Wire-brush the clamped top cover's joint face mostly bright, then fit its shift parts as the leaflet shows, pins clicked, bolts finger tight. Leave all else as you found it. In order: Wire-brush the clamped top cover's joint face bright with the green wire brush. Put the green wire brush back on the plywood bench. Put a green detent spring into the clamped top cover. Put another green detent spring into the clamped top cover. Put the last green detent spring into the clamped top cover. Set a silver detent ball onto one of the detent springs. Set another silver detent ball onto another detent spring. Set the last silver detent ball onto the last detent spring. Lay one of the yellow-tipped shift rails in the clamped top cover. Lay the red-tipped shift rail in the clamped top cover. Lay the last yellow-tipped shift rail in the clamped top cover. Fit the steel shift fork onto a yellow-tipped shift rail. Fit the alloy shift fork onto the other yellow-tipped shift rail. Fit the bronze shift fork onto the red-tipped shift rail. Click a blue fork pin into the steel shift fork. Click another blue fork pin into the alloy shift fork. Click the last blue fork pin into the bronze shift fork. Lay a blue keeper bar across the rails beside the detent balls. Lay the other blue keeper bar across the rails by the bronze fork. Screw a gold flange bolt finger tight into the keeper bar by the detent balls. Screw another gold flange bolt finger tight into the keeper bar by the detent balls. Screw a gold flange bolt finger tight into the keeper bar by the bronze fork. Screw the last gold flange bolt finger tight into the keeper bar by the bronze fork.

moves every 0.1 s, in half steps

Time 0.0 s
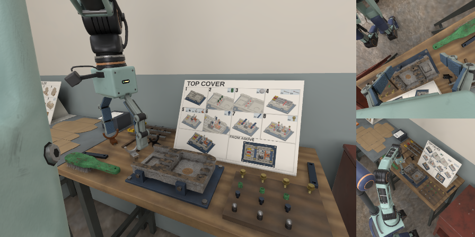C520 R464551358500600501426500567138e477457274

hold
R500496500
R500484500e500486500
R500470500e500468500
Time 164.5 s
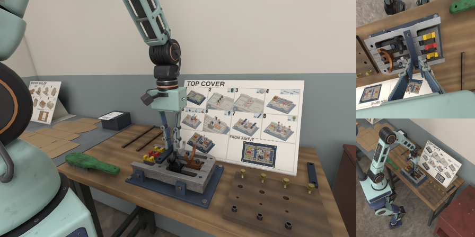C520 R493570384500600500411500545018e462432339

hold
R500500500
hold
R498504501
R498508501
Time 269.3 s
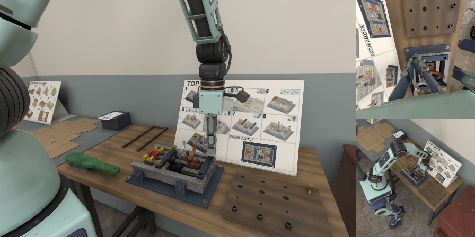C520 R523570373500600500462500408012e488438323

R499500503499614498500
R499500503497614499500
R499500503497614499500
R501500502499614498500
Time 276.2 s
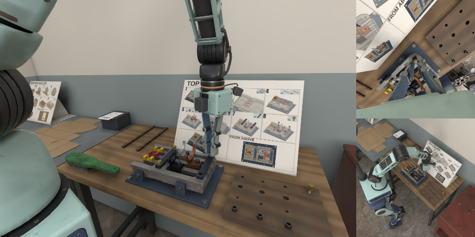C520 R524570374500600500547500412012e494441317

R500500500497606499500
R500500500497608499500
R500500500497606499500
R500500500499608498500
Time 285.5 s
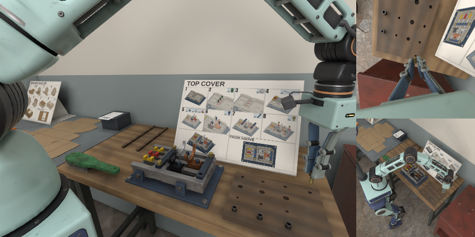C520 R580570345501600500488500599012e505456330

R459442505499428503500
R446454506498410501500
R440466506500402500500
R438476507501400502500
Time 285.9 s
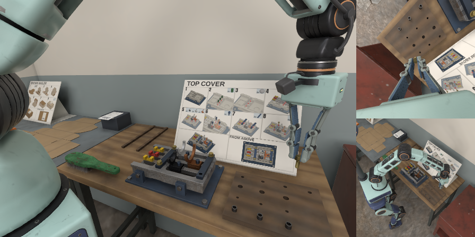C520 R569559346501600500432501573012e496445324

R442486507501400502500e469468479
R442492507499400503500
R440496508501400502500
R443498505501400502500
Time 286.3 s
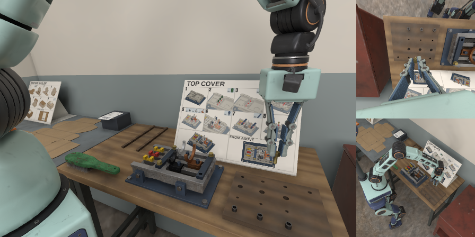C520 R556557348501600500400501507012e489438319

R445500504500398500500
R446500506500400500500
R444498507501400502500
R444498507501402502500
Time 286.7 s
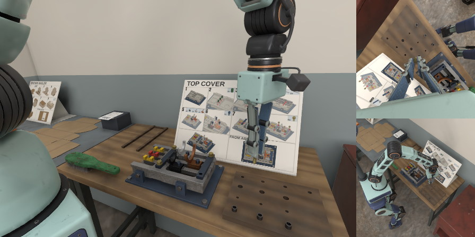C520 R544557349501600500423501436012e484433314

R444500507501400502500
R442500507500400500500
R440500506500402500500
R437500505501400502500
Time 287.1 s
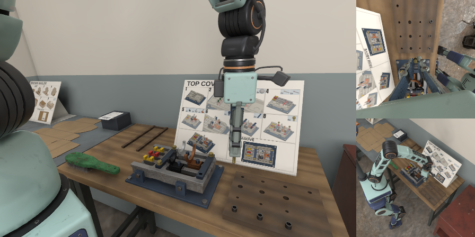C520 R532557350501600500488500401012e479430310

R433500507501400502500
R430504509501402502500
R433510507501416502500
R443518505501434502500e494496487
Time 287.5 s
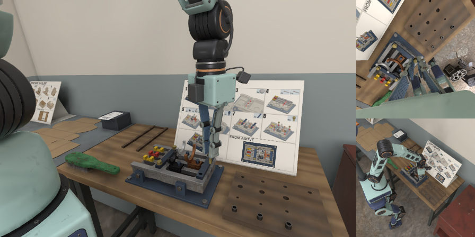C520 R517558352500600500555500417012e473427307

R467522503501462502500e512504488
R487524501e523508492
R499516503e516506497
R500506500500500500500e506502499
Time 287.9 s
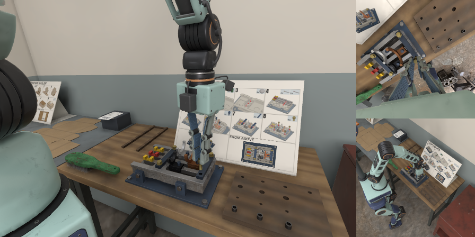C520 R513563352500600500568500427012e476428306

Re499500498
hold
hold
hold
R500504500
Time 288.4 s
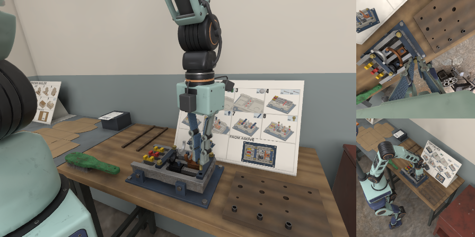C520 R513562352500600500569500427012e476428305

R500510500e512504497
R500512500e515506494
R499512498e515506494
R499512498e515506494
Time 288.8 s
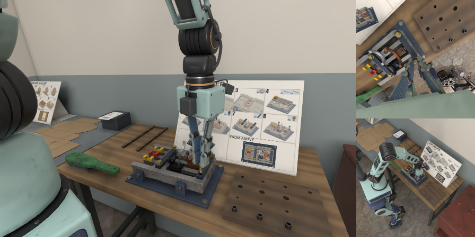C520 R513565352500600500569500427012e479430305

R500512500e515506495
R500512500e515506495
R500510500e514506496
R500510500e510506498
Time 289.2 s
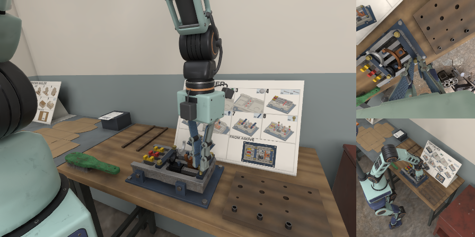C520 R513567352500600500569500427012e482431304

R500512500e509506501
R500512500e508504503
R500498500
hold
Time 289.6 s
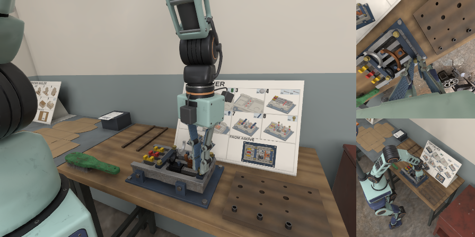C520 R513569352500600500569500427012e483432304

hold
hold
hold
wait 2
R500504500
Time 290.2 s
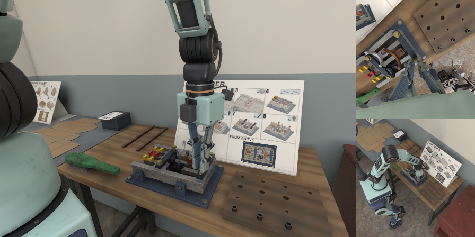C520 R513568352500600500569500427012e483432304

R500508500
R500508500
R500506500
R500504500
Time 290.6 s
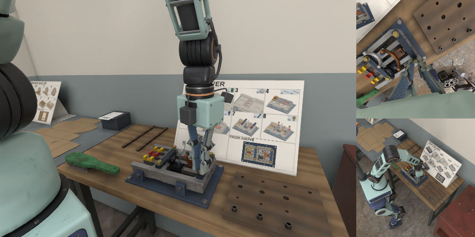C520 R513570352500600500569500427012e484432304

hold
hold
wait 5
R502500499499548498504
R502500499499596498500
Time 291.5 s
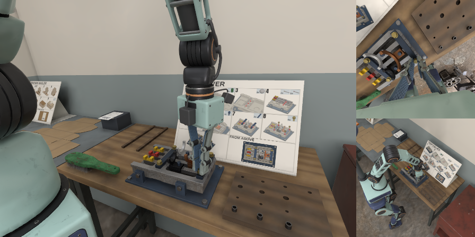C520 R512570352500600500558500419012e483432305

R502500499497614499500
R500500500498614501500
R501500502499614498500
R501500502499612498500
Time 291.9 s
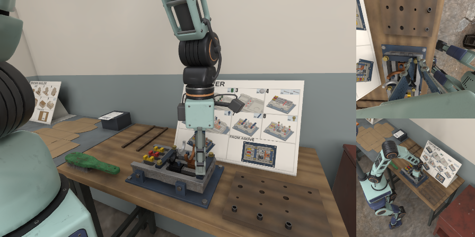C520 R512570352500600500476500403012e479430311

R501500502497614499500
R501500502498614501500
R501500502500616500500
R501500502499612498500
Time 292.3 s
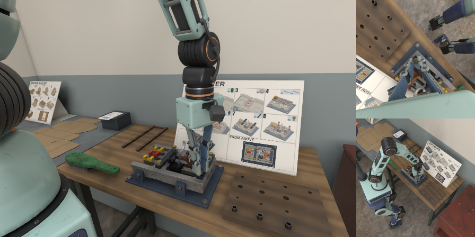C520 R512570352500600500411500455012e475429316

R501500502499614498500
R501500502499614498500
R503500501500614500500
R503500501500616500500
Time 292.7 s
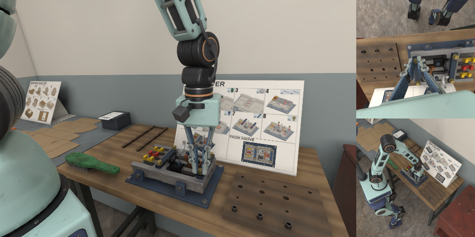C520 R512570352500600500408500539012e472429321

R503500501499614498500
R503500501499612498500
R503500501499614498500
R503500501499614498500
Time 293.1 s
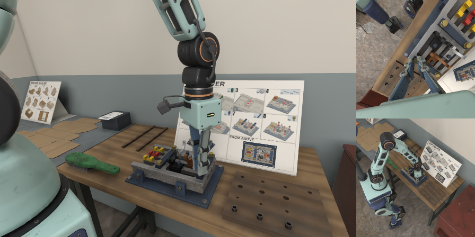C520 R512570352500600500469500595012e469429325

R503500501499616498500
R502500499499616498500
R502500499499616498500
R502500499499614498500
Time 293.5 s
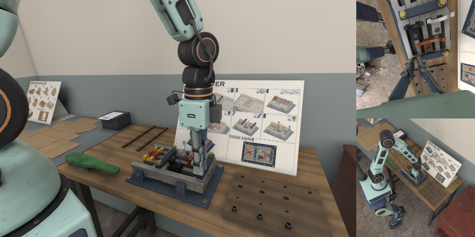C520 R512570352500600500553500585012e465429330

R502500499499614498500
R502500499499614498500
R502500499499614498500
R501500497499614498500
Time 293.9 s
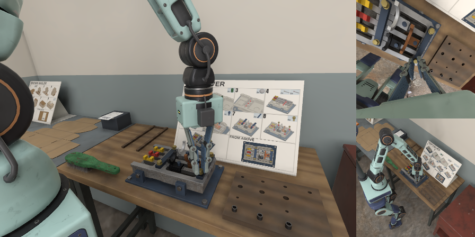C520 R512570353500600500597500526012e462430335

R501500497499616498500
R501500497500616500500
R501500497500612500500
R501498497497606499510
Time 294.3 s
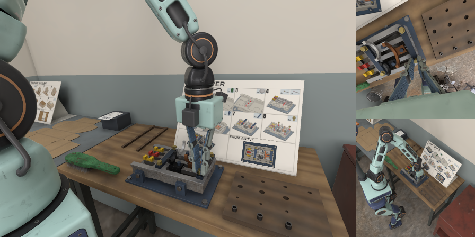C520 R512570353500600501576501435012e458432341

R499498498497566499500
R500500500499524498500
hold
R500500500
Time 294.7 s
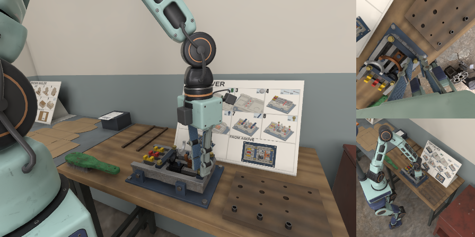C520 R512570352501600500553500415022e455433344

hold
hold
hold
R498502501498452501500
R498502501499406503500
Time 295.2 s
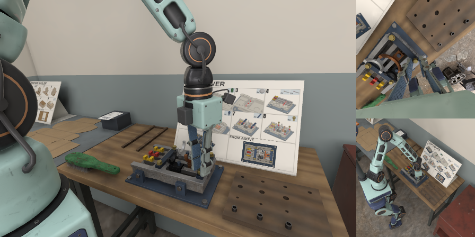C520 R512570352501600500564499423022e456433343

R500500500501390502500
R499500498500388500500
R500500500500386500500
R500500500501386502500
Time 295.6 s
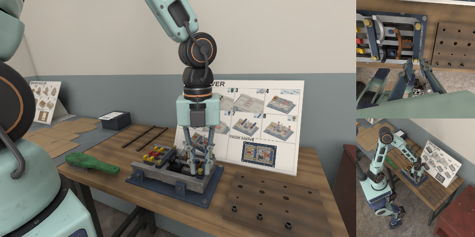C520 R512571352501600500600499497022e460431337

R502500499501386502500
R500500500501388502500
R500500500500388500500
R500500500500388500500
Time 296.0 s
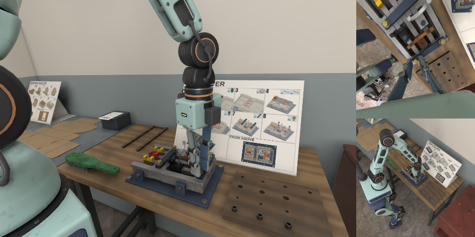C520 R512570352500600500575500566022e464430331

R500500500501386502500
R500500500501388502500
R500500500501388502500
R500500500500388500500
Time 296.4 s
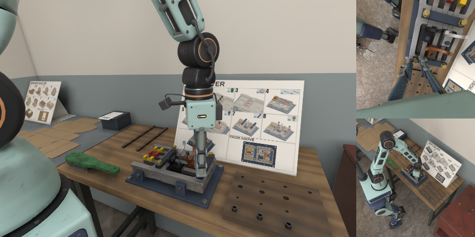C520 R512570352500600500488500599022e468429326

R501500502500388500500
R500500500501388502500
R502500499501388502500
R502500499500388500500
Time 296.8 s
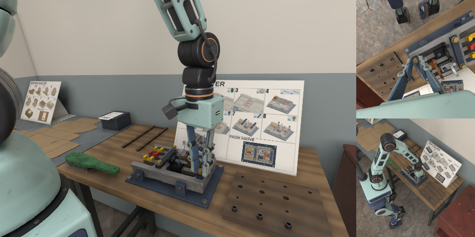C520 R512570352500600500418500557022e471429322

R500500500500386500500
R498500501501386502500
R500500500501386502500
R500500500502388499500
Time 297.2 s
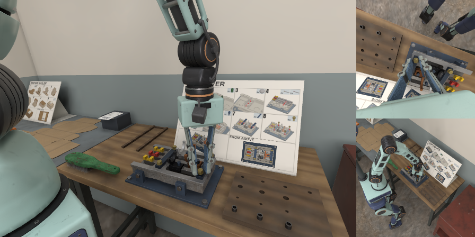C520 R512570352500600500403500475022e475429318

R500500500502386499500
R500500500501388502500
R500500500501386502500
R500500500500388500500
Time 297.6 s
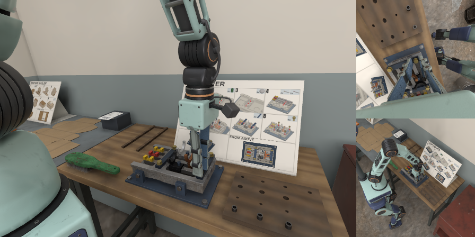C520 R513570352500600500456500410022e478430313

R500500500502388499500
R501500502502388499500
R502500499500388500500
R500500500500394500486
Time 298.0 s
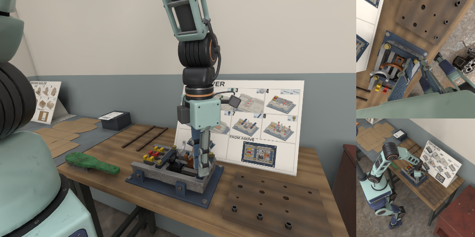C520 R513570352501600500539500408022e482431307

R500500500501436502500
R500500500501478502500
hold
R502500499500508500500
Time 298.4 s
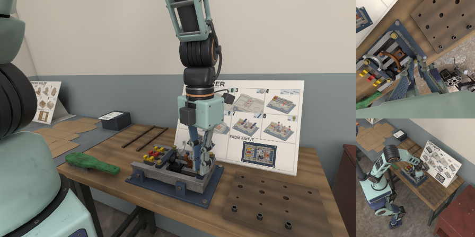C520 R513570352500600500564500423012e484432305

R500500500499548498496
R500500500499592498500
R500500500499612498500
R500500500500616500500
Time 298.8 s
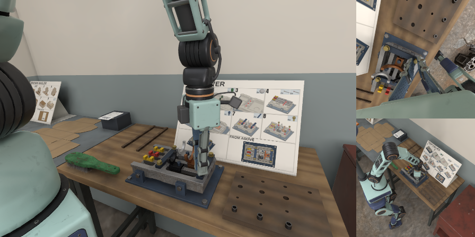C520 R513570352500600500512500401012e481431309

R500500500498614501500
R500500500498612501500
R499500503497614499500
R499500503499616498500
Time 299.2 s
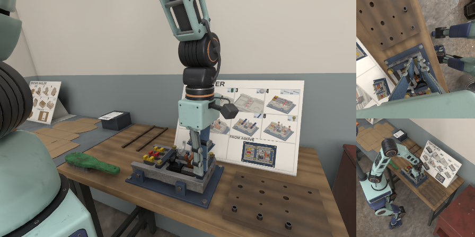C520 R513570352500600500441500419012e477430314

R499500503500616500500
R501500502500614500500
R502500504500614500500
R502500504499614498500
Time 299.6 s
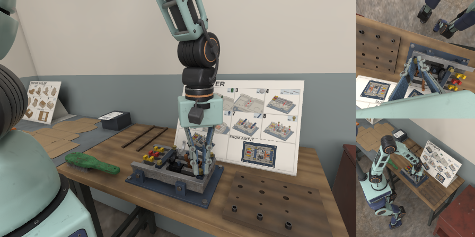C520 R512570352500600500400500503012e473429319

R502500504499614498500
R502500504500614500500
R503500503500614500500
R503500503499614498500
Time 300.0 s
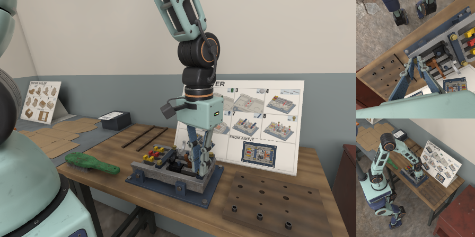C520 R512570352500600500437500578012e470429324

R503500501499616498500
R503500501499614498500
R503500501499616498500
R504500500499614498500
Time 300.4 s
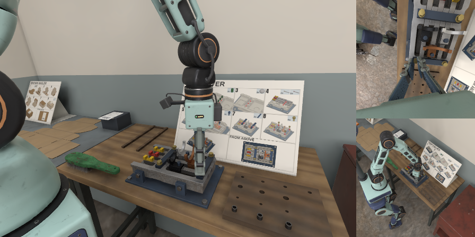C520 R512571352500600500519500598012e467429328

R504500498499614498500
R504500498499616498500
R504500498499616498500
R501500497499616498500
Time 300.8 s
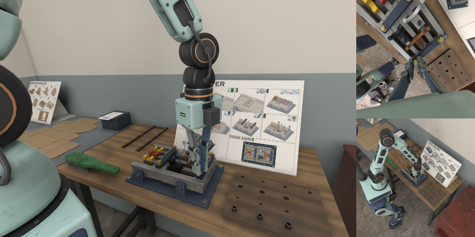C520 R512571353500600501587500550012e464430333

R501500497497614499500
R501500497497612499500
R501500497497616499500
R501500497499616498500
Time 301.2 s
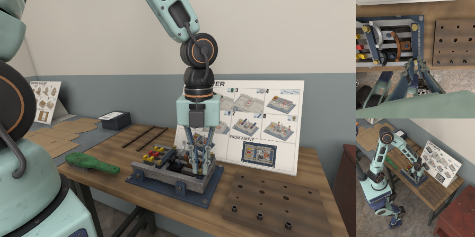C520 R512571353500600501594500466012e459432339

R498500496499614498500e481508526
R499500498497606499510
R499500498498566501500
R499500498500524500500
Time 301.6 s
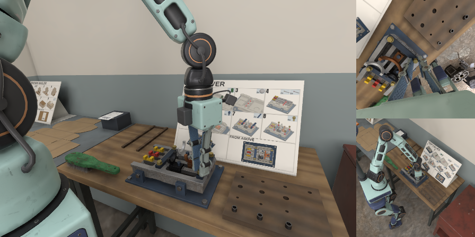C520 R512571353500600500549500413022e456433344

R499500498
hold
hold
hold
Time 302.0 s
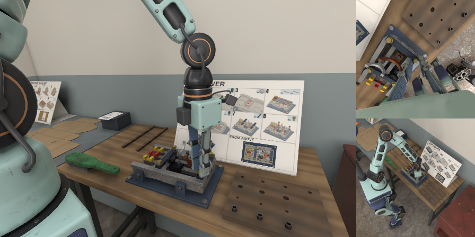C520 R512571352501600500548500412022e455433344

R500500500500454500500
R500500500498406501500
R502500499498388501500
R501500502501386502500
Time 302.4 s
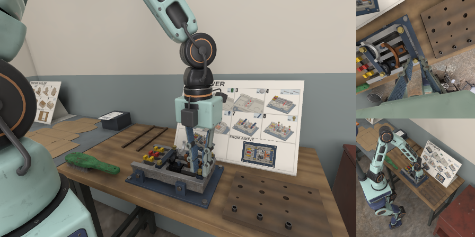C520 R512571352501600500587499450022e458432340

R501500502501386502500
R500500500500386500500
R500500500500384500500
R500500500501386502500
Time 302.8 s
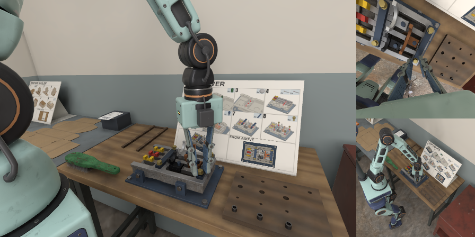C520 R512571352501600500594499534022e463430334

R500500500501384502500
R500500500501384502500
R500500500501386502500
R502500499500386500500
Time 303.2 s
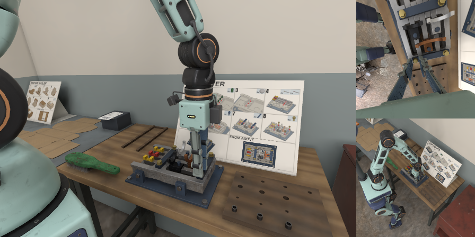C520 R512571352500600500534500594022e467429329

R500500500500386500500
R500500500501386502500
R500500500501388502500
R500500500500386500500
